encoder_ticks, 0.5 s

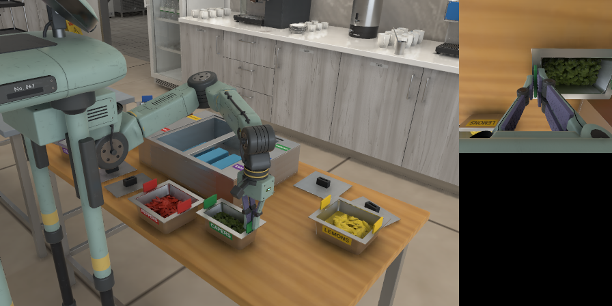R joints 2 104 87 117 -104 -86 -119, 432 -378 89, 0 1 -100, -1 100 1, 5. Torso joints 602. Base. Camera -293 -947 750, 66 60 -44, 68 -73 2
2070,3236,3041,3376,862,1067,696,5,602,0,0,2048

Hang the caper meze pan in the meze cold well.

2067,3250,3010,3367,837,1045,700,0,602,0,0,2048
